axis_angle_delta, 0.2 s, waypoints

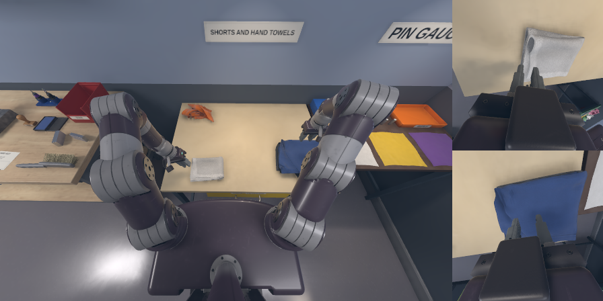R 482 -416 974, 10 -5 -99, 1 -100 5, 34. L 382 213 873, 1 -37 -93, 0 -93 37, 18. Base. Head 0 58. Camera 12 -1 1606, 53 0 -85, 0 -100 0

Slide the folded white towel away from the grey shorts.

right position: 0.0 0.1 0.0
left position: 0.2 -1.7 -0.3; rotation: 1.00 0.07 0.00 4.2; gripper: 1.4
base: 0.0 0.0 0.0
